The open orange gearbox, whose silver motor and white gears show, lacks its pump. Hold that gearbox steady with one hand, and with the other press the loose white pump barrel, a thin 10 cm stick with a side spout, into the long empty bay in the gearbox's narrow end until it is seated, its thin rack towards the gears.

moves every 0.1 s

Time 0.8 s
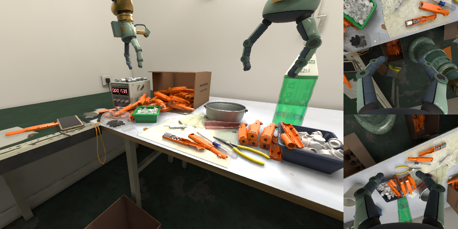C519 R536500303493599511437487576050t500468597i500528597e584465255 L475499348512599501563493423050t500533597i500471597e425463302 E532519

R494506513506523508500t500506500i500488500 L536512526505522492500t500494500i500511500
R494505513505522509500t500507500i500495500 L536513526505522492500t500493500i500505500
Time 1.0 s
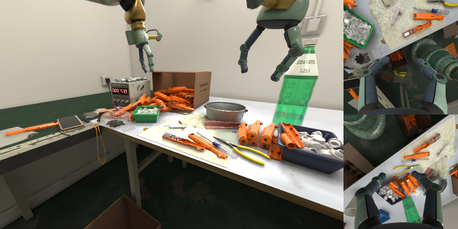C519 R534502307488598518456479587037t500472597i500520597e584467255 L485502355520598502545493411038t500528596i500479597e432462307 E532519

R494505513505522510500t500507500i500495500 L536513525505522492500t500492500i500505500
R494505514505522510500t500510500 L535513525506521492500t500490500e535504516
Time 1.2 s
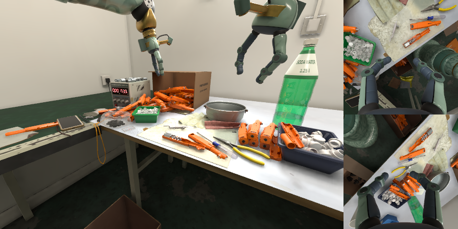C519 R533502310484596524473473592032t500476597i500519597e584469255 L493505361526597502530494405032t500524597i500481597e439462311 E532519

R493506514504522510500t500506499i500488497e498504503 L533512524507521493500t500494499i500511497e536505514
R493506514503522511500t500519493i500471485 L527509519506517494500t500482494i500528487
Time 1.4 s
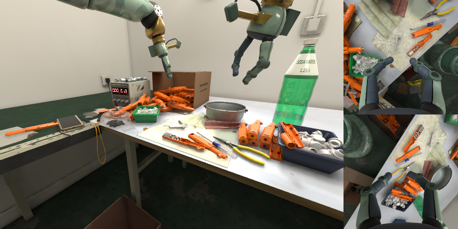C519 R531503313481594529491469595020t500482596i500513596e583469256 L500507366531595502515498401021t500519596i500486596e447463314 E532519

R494505513503522512500t500507498i500491497 L519506513504512495500t500493498i500509497
R494505513503521513500t500499501i500509503 L510504507502507498500t500502501i500492503
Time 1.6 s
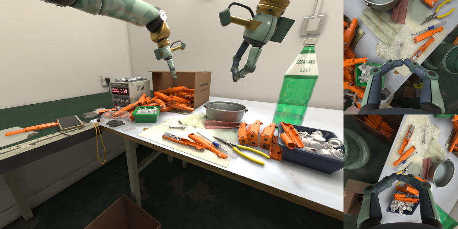C519 R530504317478591534510467594000t500490593i500501591e583471257 L503508369534594502507499400001t500510594i500498591e452465315 E532519

R493506513503521513500 L504502501
R493506514502520514500 L500501499501500500500
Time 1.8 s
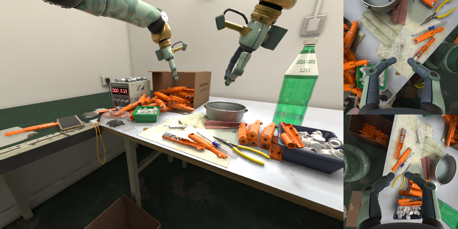C519 R528506320474588540528467590018t500484596i500513596e582473257 L504508369534594502506500400019t500517596i500486596e454466316 E532519

R493506514502520515500
R494505513501520515500
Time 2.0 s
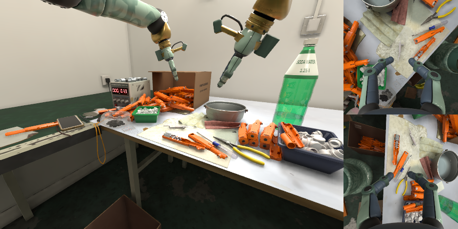C519 R526507323471584545545470584022t500484596i500516597e582476258 L504509369534594502506500400023t500518596i500484597e453466316 E532519

R494505513501519515500
R493506514501518516500 Li500499500
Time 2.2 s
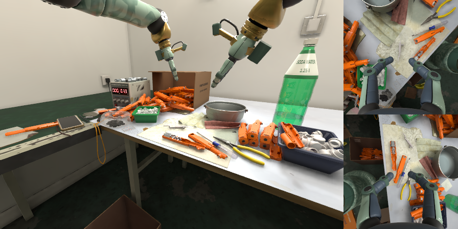C519 R525508327468581550559476577022t500484596i500516597e581479258 L504509369534594502506500400023t500518596i500484597e453466316 E532519

R494506514500518517500
R494505513500518517500e496511502
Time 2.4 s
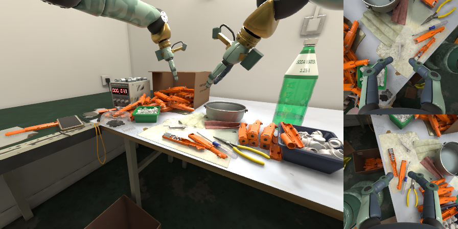C519 R524509330465576554572485568022t500483596i500516597e580482259 L504509369534594502506500400024t500518596i500483597e453466316 E532519

R494505512500516516500
R495505510500513514500
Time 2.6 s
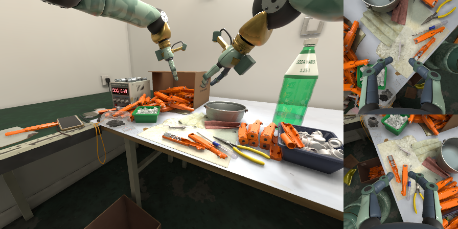C519 R522510333462572558580494559022t500483596i500516597e579484260 L504509369534594503506500400024t500518596i500483597e453466316 E532519

R497503507500509510500
R498502502500505505500
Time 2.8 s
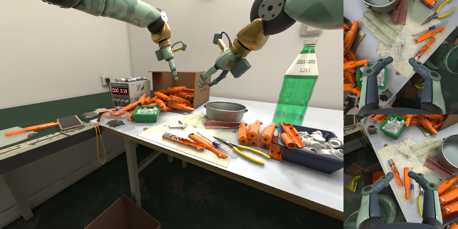C519 R522510335461570560584499554022t500483596i500516597e578487260 L504509369534594502506500400024t500518596i500483597e453466316 E532519

R499501500
hold
hold
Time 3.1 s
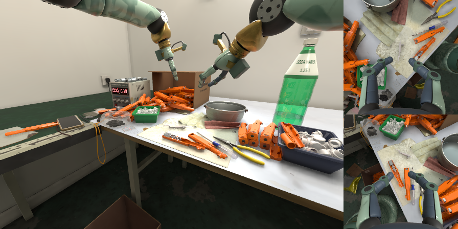C519 R521510335462569561584500554022t500483596i500516597e578487260 L504509369534594502506500400024t500518596i500483597e453466316 E532519

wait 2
L501500498
R500501498
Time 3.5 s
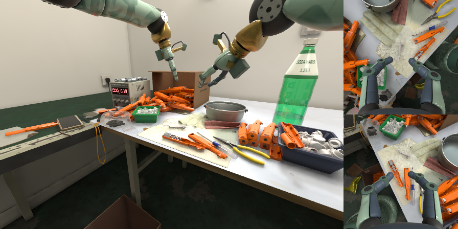C519 R521510335462569561584500554022t500483596i500516597e578487260 L504508369534594502506500400024t500518596i500483597e453466316 E532519

R500501497 L500500498
hold
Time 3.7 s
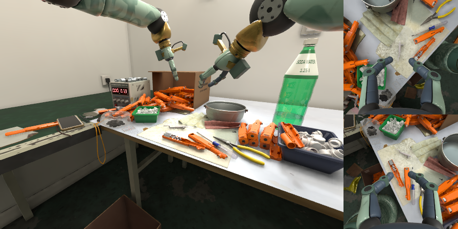C519 R521510334462569561584500554022t500483596i500516597e578487260 L504508369534594502506500400024t500518596i500483597e453465316 E532519

hold
R500500499
R500502499e499506500 L500502498e500506501
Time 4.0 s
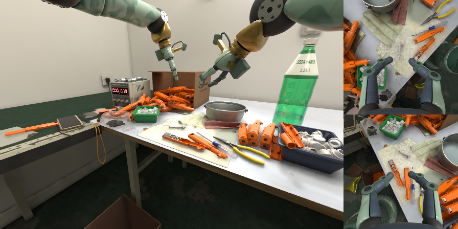C519 R521510334462570561584500554022t500483596i500516597e578487260 L504508369534594503506500400024t500518596i500483597e453465316 E532519

R500508499e497520501 L500508498e499518502
R500516499e496533501 L500516499e498530503
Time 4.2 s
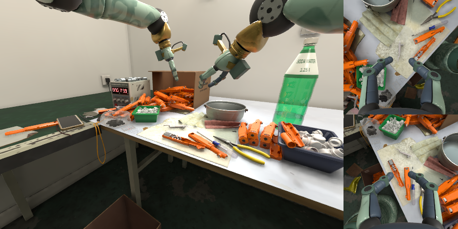C519 R521511334462570561584500554022t500483596i500516597e578490260 L504509369534594502506500400024t500518596i500483597e452468316 E532519

R500522499e495540501 L500522499e499537504
R500526499499500500500e494542501 L500526499499500500500e499538503
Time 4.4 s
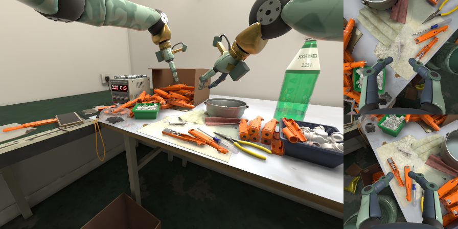C519 R524510335461569561584500554022t500483596i500516597e580493261 L507508369534594502507500400024t500518596i500483597e455470317 E532519

R500526499e495539501 L500526499e500535503
R500522499e497534501 L500522499e499531503
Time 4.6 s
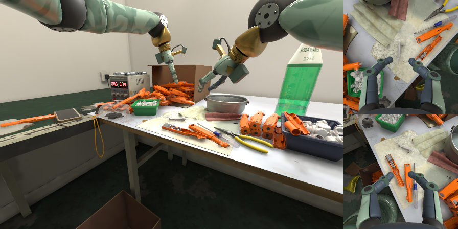C519 R523514336462570560584500554022t500483596i500516597e577500262 L505512371534594501506499400024t500518596i500483597e453476319 E532519

R500521499e497532501 L500521499e499531503
R500521499e497531501 L500521499e500530502
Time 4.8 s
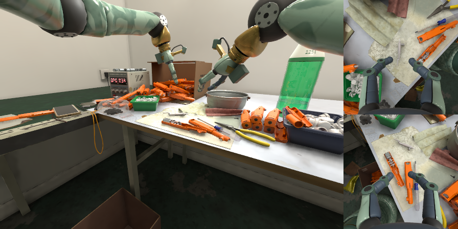C519 R521512336462570560585500553022t500484596i500516597e574500262 L503511371534594501506499400024t500518596i500483597e450477320 E532519

R500520499e497530501 L500520498e500528502
R500519499e497529502 L500518498e500527502
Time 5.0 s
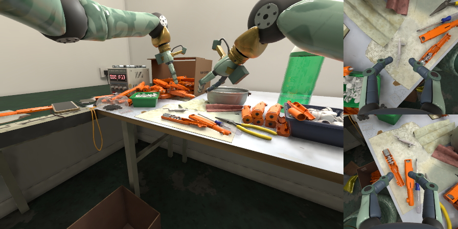C519 R522514336462570560584500554022t500483596i500516597e575505262 L504512370534594501506499400024t500518596i500483597e452481320 E532519

R500519499e497529502 L500518499e500528503
R500520499e496531502 L500520499e501530503
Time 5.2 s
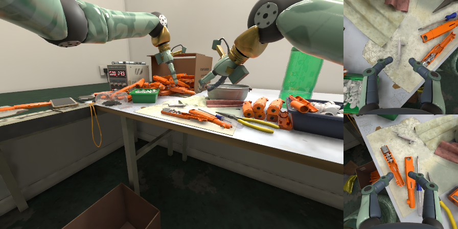C520 R520514333461570560584500554022t500483596i500516597e572506260 L502512367534594502507499400024t500518596i500483597e449482317 E532519

R500519498e494533502 L500519499501500500500e501531502
R500515498501500500500e493531503 L500515498e502529503
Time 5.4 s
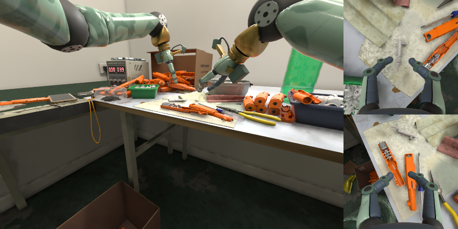C519 R518513333462570560585500553022t500483596i500516597e568508260 L501511367534594502506500400024t500518596i500483597e447483318 E532519

R500508499e493523503 L500508498e503523502
R500502499e494512502 Le504512501
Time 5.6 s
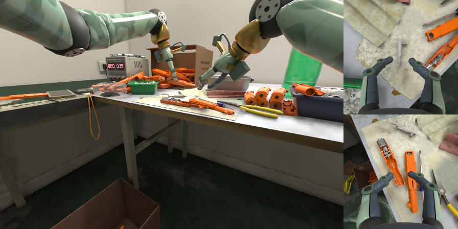C519 R525514335462570561585500553022t500484596i500516597e574513263 L508512369534594502506500400024t500518596i500483597e455488321 E532519

Re496504500 L500500499
hold
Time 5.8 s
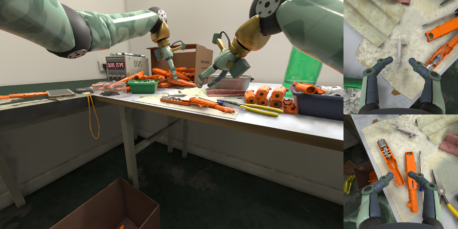C519 R525513335462570561585500553022t500484596i500516597e573513263 L508511369534594502506500400024t500518596i500483597e455488321 E532519

L500501499
hold
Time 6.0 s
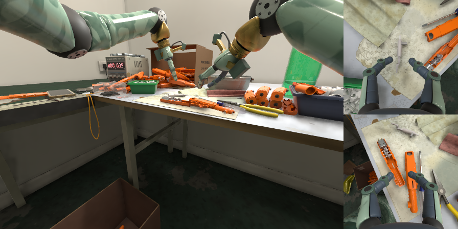C519 R525513335462570561585500553022t500483596i500516597e573513263 L508511369534594502506500400024t500518596i500483597e455488321 E532519

E500519
hold
